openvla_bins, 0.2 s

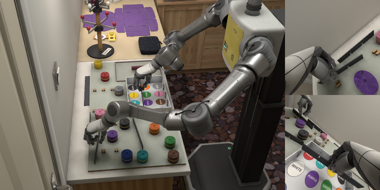R -6 -38 1838, -11 75 65, -99 0 -16, 0, tips 17 44 134, 26 58 135, 7 58 135, -11 46 60. L -211 212 1587, 0 78 62, 100 1 -1, 18, tips 16 -33 134, 25 -68 135, 6 -68 135, -11 -44 72. Base. Camera 1217, 0 -78 -62

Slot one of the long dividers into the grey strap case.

127 131 132 126 129 124 0 128 128 128 128 128 128 128 128 128 128 128 128 128 128 128 128 128 128 46 128 128 128 128 128 128 128 128 128 128 128 128 128 128 128
